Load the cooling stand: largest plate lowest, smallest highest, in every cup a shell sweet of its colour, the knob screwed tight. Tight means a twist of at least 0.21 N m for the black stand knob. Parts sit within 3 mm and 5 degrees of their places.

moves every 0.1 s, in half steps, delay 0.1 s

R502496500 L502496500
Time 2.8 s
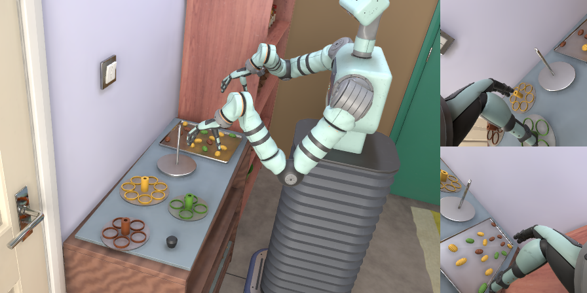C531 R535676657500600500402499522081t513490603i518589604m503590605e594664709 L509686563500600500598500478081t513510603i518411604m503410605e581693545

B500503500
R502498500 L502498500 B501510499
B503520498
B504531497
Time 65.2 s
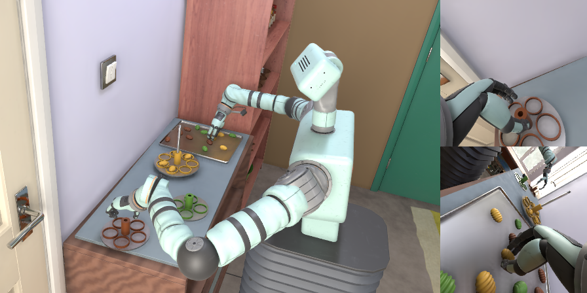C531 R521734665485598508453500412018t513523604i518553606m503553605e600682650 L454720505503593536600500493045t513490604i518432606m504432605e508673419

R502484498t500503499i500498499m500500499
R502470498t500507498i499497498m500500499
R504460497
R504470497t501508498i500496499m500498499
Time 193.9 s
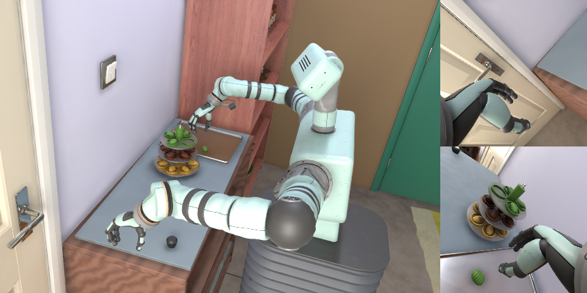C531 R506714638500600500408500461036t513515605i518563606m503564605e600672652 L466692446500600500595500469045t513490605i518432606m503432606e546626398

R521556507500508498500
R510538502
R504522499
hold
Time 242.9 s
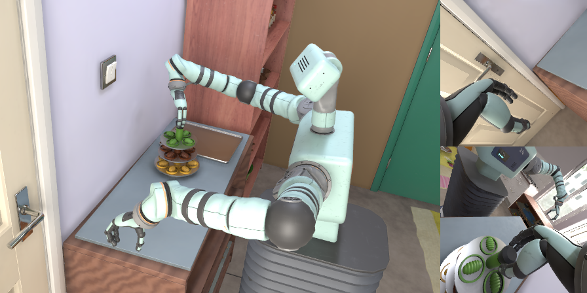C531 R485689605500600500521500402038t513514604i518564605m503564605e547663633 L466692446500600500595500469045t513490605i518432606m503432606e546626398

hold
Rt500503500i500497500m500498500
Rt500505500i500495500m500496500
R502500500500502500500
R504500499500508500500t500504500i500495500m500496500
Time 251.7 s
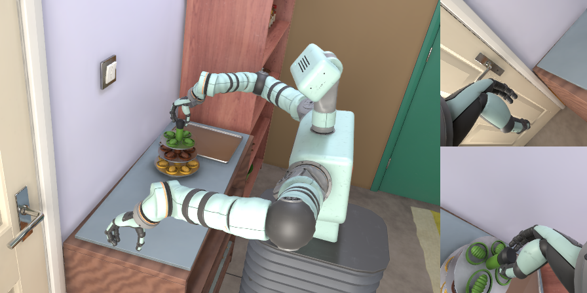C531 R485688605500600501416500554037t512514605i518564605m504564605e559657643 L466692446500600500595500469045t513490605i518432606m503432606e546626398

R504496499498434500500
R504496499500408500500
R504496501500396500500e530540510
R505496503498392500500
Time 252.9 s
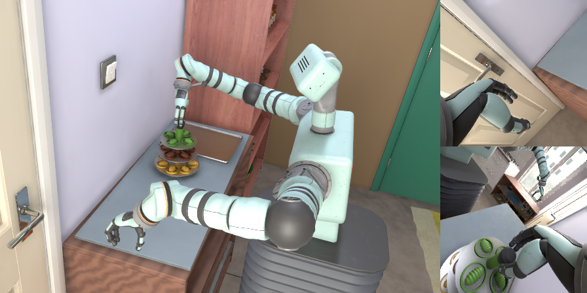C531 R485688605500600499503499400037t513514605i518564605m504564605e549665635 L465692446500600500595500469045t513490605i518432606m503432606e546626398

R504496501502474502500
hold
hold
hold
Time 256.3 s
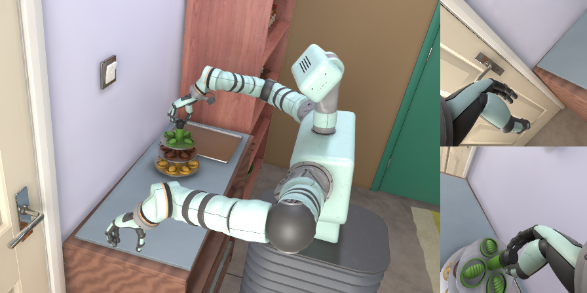C531 R485688604500600501400500492025t502520603i520555604m505560604e567665646 L466692445500600500595500470045t513490605i518432606m503432606e545626398

R503510508500506500500t524531488m499489497
R503510508500502500500t515524493i498489496m499492498
R503508506500476498500t507508499i499496499m500497499
R503506506500454498500t500499500i500501500m500501500
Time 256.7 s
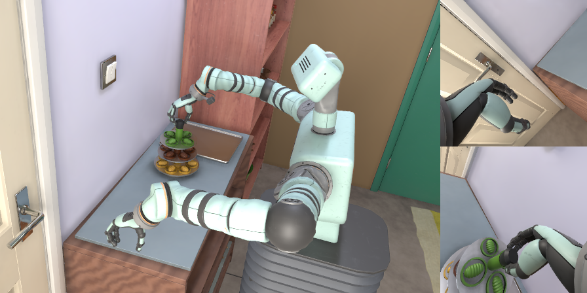C531 R485688604499600500400499492025t502520603i520556605m504560604e568665647 L466692446500600500595500469045t513490605i518432606m503432606e545626398

R501504506500456500500t500498500
R501502504500468500500t498498500i500501500m500502500
R503500504500474500500t498498499i500501500m500503500
R502498502500476500500t500494499i500505500m500506500
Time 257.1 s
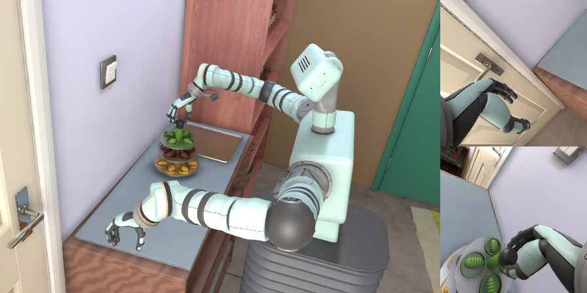C531 R485689605500600501407500462030t504517603i520558605m505561604e568667646 L466692446500600500595500469045t513490605i518432606m503432606e546626398

R504496501500484500500t505492501i499510501m500508501
R504490501t508494502i498510501m499506501
R504480499t507497501i498506500m499502500
R504468499t505500501m499499500
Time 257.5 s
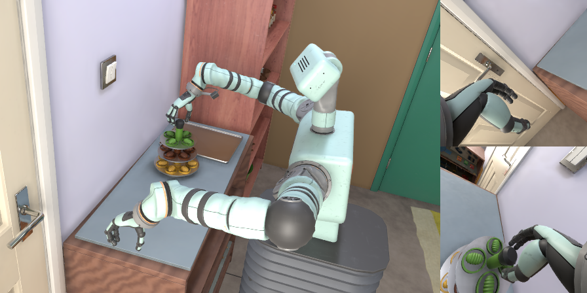C531 R485688605500600501413500451045t507510604i519567606m504569605e568667646 L465692446500600500595500469045t513490605i518432606m503432606e546626398

R513450504t503501500
R528434508
R551440516
R568456524t501500500
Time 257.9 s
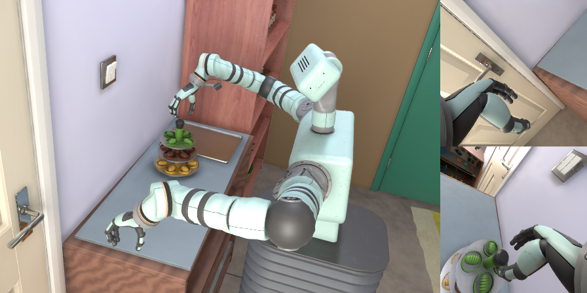C531 R487678606500600501412500452045t512510604i518569605m503568605e569661647 L465692446500600500595500469045t513490605i518432606m503432606e546626398

R562470523
R547480517
R530490512
R517494505
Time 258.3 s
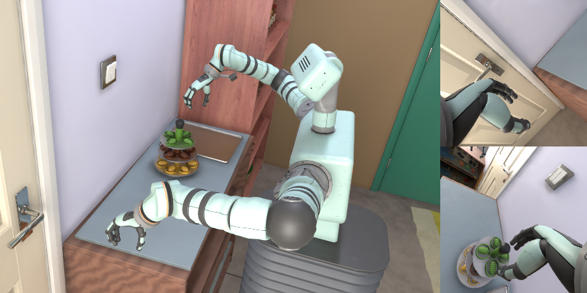C531 R500671610499600501412500452045t512510604i518569605m503568605e581655652 L466692446500600500595500469045t513490605i518432606m503432606e546626398

hold
hold
hold
R484496517500494500500t500505500i500495500m500496500
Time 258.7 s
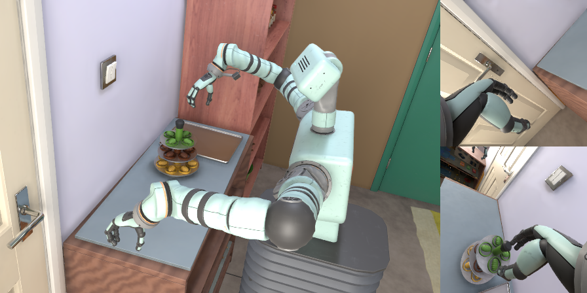C531 R502671611500600501412500452045t512510604i518569605m503568605e583654652 L465692446500600500595500469045t513490605i518432606m503432606e546626398

R463498534500490500500t501511499i499493500m500497500
R440506542498484500500t500502500i500498500m500498500
R426516542500480500500t500507500i500495500m500497500
R426536516500478502500t500498500i500500501m500499500
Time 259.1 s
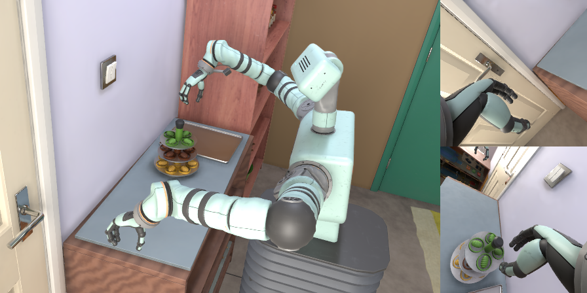C531 R492672618501600500417500444036t513516604i518564605m503565605e576657650 L466692446500600500595500470045t513490605i518432606m503432606e546626398

R435554484500480502500t500499500i500499500m500499500e429546462
R454558467502484502500i500501500
R472556462502490502500
R485550470500494502500
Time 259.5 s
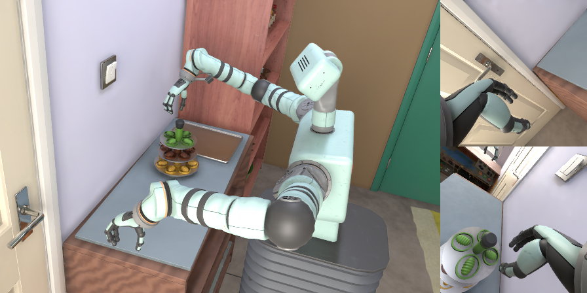C531 R479684615501600500426501433035t513516604i518563605m503564605e562665644 L465692446500600500595500469045t513490605i518432606m503432606e546626398

R493544481500496502500
R496542488
R497538492500498500500
R499528496
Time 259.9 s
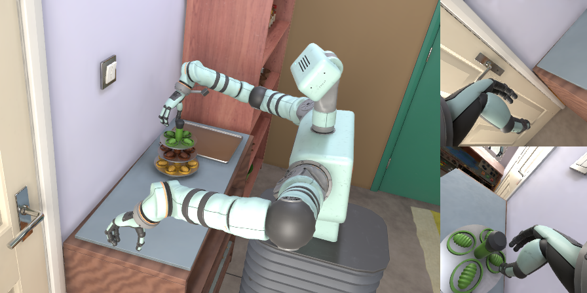C531 R476695611500600500428500430035t513515604i518563605m503564605e560673640 L466692446500600500595500469045t513490605i518432606m503432606e546626398

R502518498
hold
hold
hold
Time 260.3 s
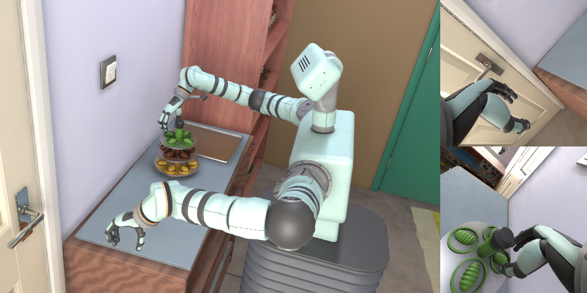C531 R476698610500600500428500430035t513515604i518563605m503564605e560674640 L466692446500600500595500469045t513490605i518432606m503432606e546626398

R504508499t500505500i500495500m500495500
R506516499
R506516499i500495500
R504512499t500504500i500495500m500495500
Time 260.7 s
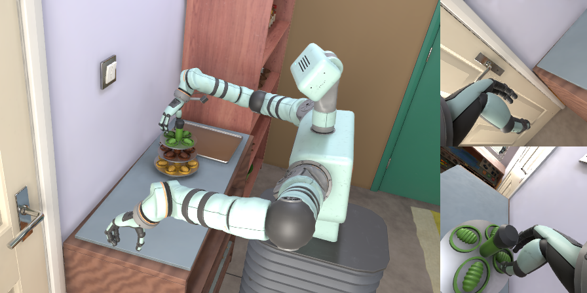C531 R477700610500600500428500430028t513519604i518559605m504560605e561675640 L466692446500600500595500469045t513490605i518432606m503432606e546626398

R504508499t500503500i500496500m500495500
Rt500504500
R502498500t500502500i500498500m500499500
Rt500507499i500495499m500499500
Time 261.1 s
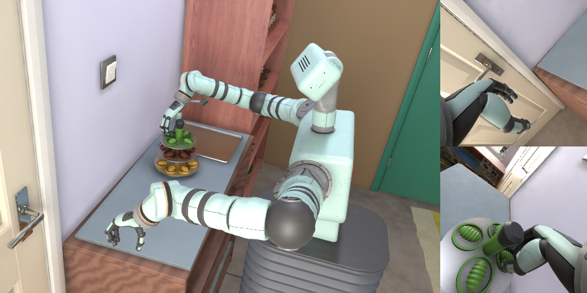C531 R477702610500600500428500430020t513523604i518555605m504555605e561677640 L466692446500600500595500469045t513490605i518432606m503432606e546626398

Rt499500500i500499500
Rt499500500i500501500
Rt500500501i500500501m500498500
R502498502t500503500i500498500m500499500
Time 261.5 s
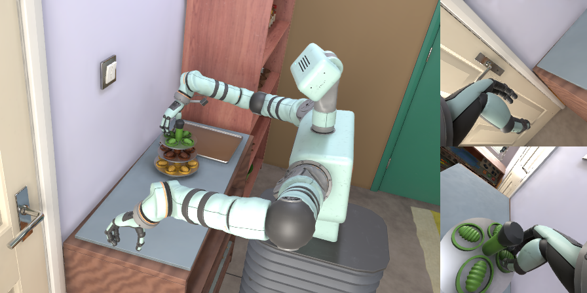C531 R477702610500600500428500430017t512524604i518554605m504554605e561677640 L466692446500600500595500469045t513490605i518432606m503432606e546626398

Rt500501500i500499500m500499500
R500498502t500504499i500497499m500499500
R498498502
R500498502
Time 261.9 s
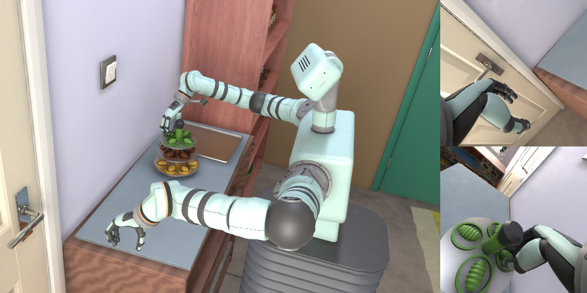C531 R477702610500600500428500430014t513526604i518552605m504553605e561677640 L466692446500600500595500469045t513490605i518432606m503432606e546626398

Rm500498499
hold
hold
Rt500501500i500499500m500499500
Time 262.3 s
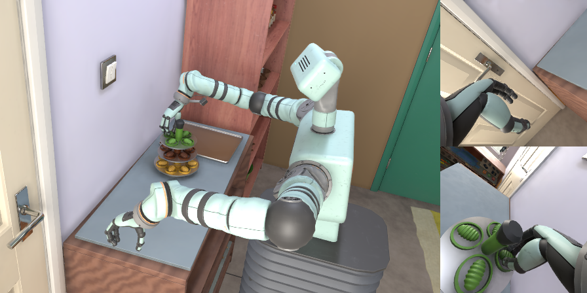C531 R477702611500600500428500430013t513526604i518551605m504553605e561677640 L466692446500600500595500469045t513490605i518432606m503432606e546626398

Rt500501500i500501500m500501500
Rt500499500
Rt500498500i500502500m500502500
Ri500502500m500502500
Rt500498500m500502500
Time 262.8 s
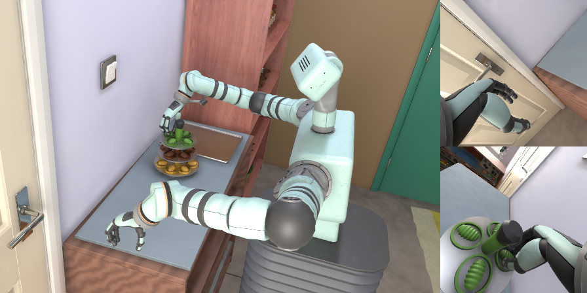C531 R477702611500600500428501430015t513525604i518553605m503554605e561677640 L466692446500600500595500469045t513490605i518432606m503432606e546626398

Ri500502500
hold
R502494500t500499500
R502490502i500501500
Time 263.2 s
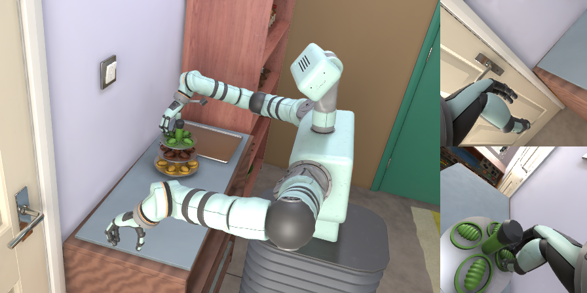C531 R477702611500600500428501430019t512524604i518555605m503556605e561677640 L466692446500600500595500469045t513490605i518432606m503432606e546626398

R502484502
R502474500
R502470500
R504472499
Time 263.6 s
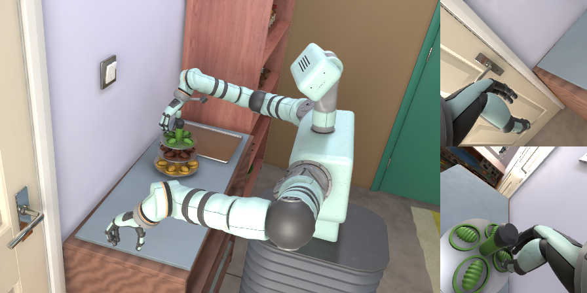C531 R476699611500600500428500430020t512523604i518556605m503556605e560675640 L466692446500600500595500469045t513490605i518432606m503432606e546626398

R504480501
R502490502
hold
R502496500
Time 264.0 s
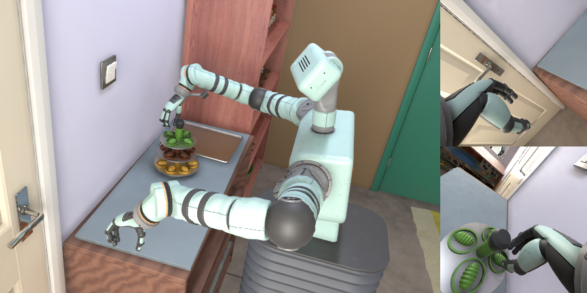C531 R477696611500600500428501430020t512523604i518556605m503556605e560673641 L466692446500600500595500469045t513490605i518432606m503432606e546626398

hold
R502488500t500494500i500506500m500506500
R502476500t500488500i500511500m500511500
R506454501t500488500i500511500m500511500
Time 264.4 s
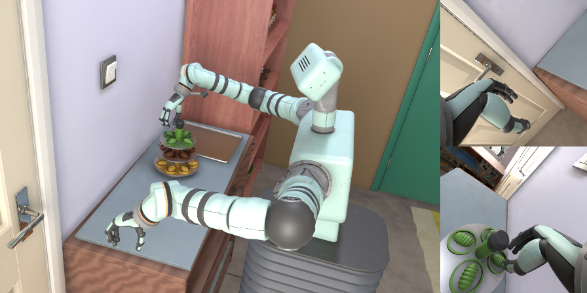C531 R476694611500600500428500430025t512521604i518558605m503558605e560672641 L466692446500600500595500469045t513490605i518432606m503432606e546626398

R510430502
R530424510
R562438519
R575458525
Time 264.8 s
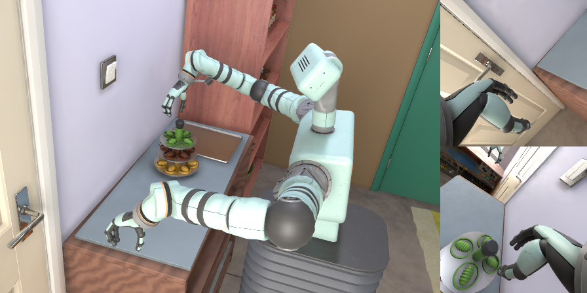C531 R481681612500600500428500430044t512511604i518567605m503568605e561665643 L465692446500600500595500469045t513490605i518432606m503432606e546626398

R564474522
R545484515
R526490508
R513494504
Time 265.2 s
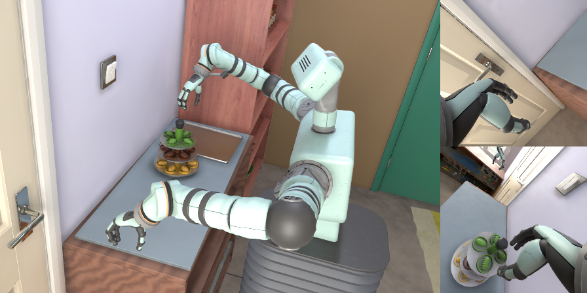C531 R493676616500600500428500430045t512510604i518568605m503568605e572661649 L466692446500600500595500470045t513490605i518432606m503432606e546626398

R506496501
hold
hold
hold
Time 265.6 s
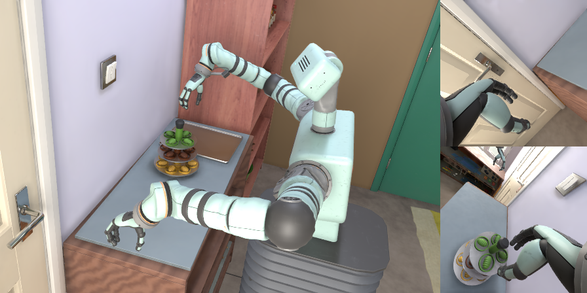C531 R494675616500600500428500430045t512510604i518568605m503568605e573660649 L466692446500600500595500469045t513490605i518432606m503432606e546626398

hold
hold
hold
hold
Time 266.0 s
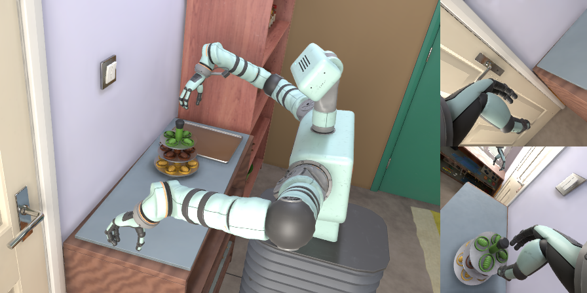C531 R494675616500600500428500430045t512510604i518568605m503568605e573660649 L466692446500600500595500469045t513490605i518432606m503432606e546626398

hold
hold
hold
hold
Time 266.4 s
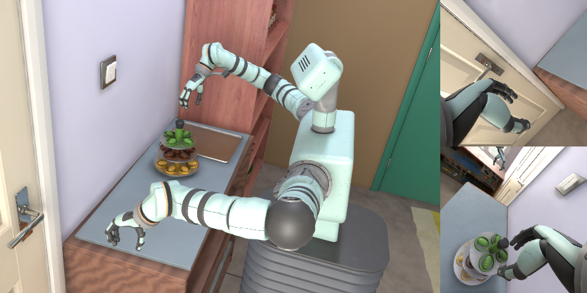C531 R494675616500600500428500430045t512510604i518568605m503568605e573660649 L466692446500600500595500469045t513490605i518432606m503432606e546626398

done
